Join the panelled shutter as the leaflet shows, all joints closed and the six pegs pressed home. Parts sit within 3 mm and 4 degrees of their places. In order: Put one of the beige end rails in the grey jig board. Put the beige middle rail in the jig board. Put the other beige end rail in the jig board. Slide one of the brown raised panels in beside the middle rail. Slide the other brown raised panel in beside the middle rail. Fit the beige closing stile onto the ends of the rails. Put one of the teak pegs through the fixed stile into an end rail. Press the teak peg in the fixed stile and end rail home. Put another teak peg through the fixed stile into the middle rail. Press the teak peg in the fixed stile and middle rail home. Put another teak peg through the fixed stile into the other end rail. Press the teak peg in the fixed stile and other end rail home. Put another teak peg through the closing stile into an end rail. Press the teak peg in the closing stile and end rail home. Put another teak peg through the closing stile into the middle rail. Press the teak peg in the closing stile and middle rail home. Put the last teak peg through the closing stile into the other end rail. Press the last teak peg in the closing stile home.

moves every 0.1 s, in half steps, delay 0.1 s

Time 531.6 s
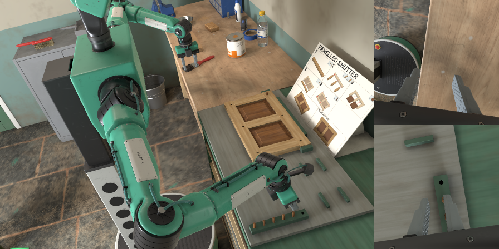C539 R544725405533594507520500402022e455646348 L465712622500600500598500521050e385636664

R500540494
R498526500
hold
hold
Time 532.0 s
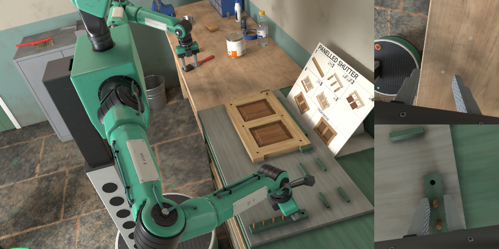C539 R544733403533594507520500402022e455648348 L466712622500600500598500521050e385636664

hold
hold
hold
R500498502
R500498504
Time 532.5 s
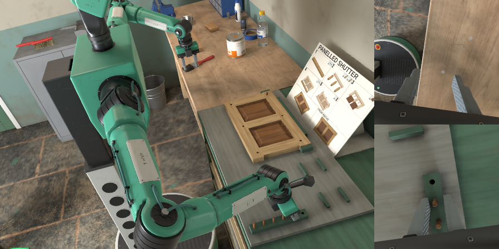C539 R544733403533594507520500402022e455648348 L465712622500600500598500521050e385636664

hold
hold
hold
R498498500502500500478
hold
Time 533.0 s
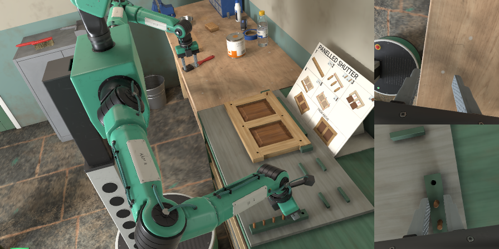C539 R544733403533594507520500402022e455648348 L465712622500600500598500521050e385636664

hold
hold
R498490500
R498474500500502500500
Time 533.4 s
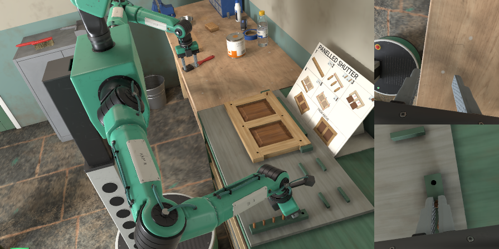C539 R544733403533594508520501402006e455648348 L465712622500600500598500521050e385636664

R498462502
R498454506
R502452520
R504458540
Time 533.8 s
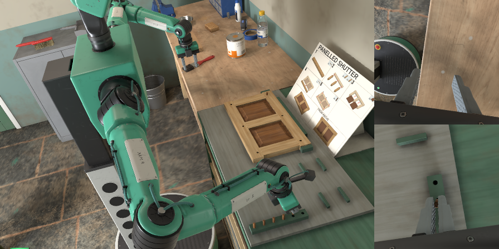C539 R544726404533594507519501402006e454646348 L465712622500600500598500521050e385636664

R507474564
R513488584
R515496598e562552537
R513500602
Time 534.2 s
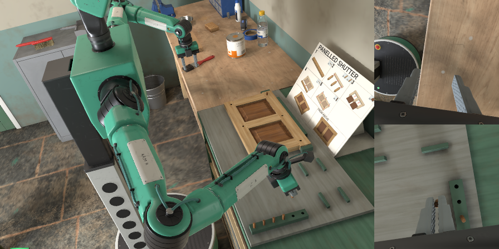C539 R546720417533594507519501402006e461652351 L465712622500600500598500521050e385636664

R513500602
R513500602
R513498602
R513500600
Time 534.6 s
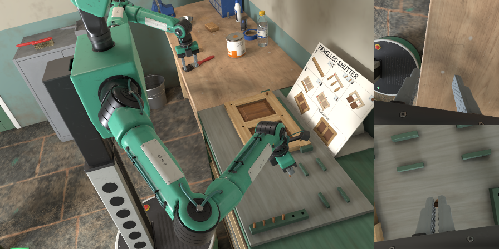C539 R550720439533594507519501402006e475664362 L465712622500600500598500521050e385636664

R513500602
R513500602e563534577
R513500600e561528579
R513500600e555528583
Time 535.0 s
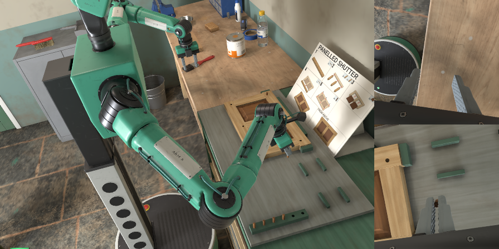C539 R554721462533594507519501402006e489673377 L465712622500600500598500521050e385636664

R513500600e551526587
R513498602e549520591
R513500600
R513500600
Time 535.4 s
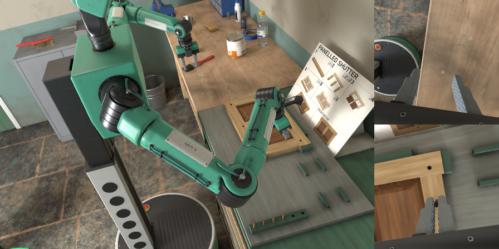C539 R557721481533594507519501402006e500678396 L465712622500600500598500521050e385636664

R513500598
R513500600
R513500598
R513500598e523494598
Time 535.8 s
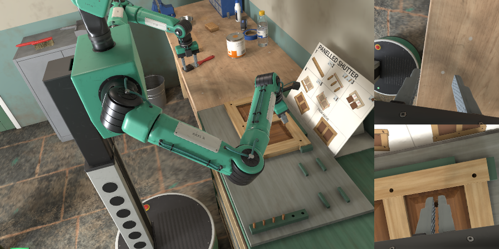C539 R561721507533594507519501402006e508681417 L465712622500600500598500521050e385636664

R511498588
R509498568
R504498542
R502496516
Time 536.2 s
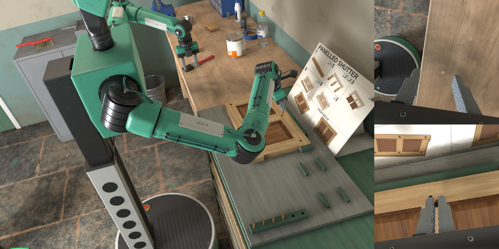C539 R564722526533594507519501402006e512680436 L465712622500600500598500521050e385636664

R500498500
hold
hold
hold
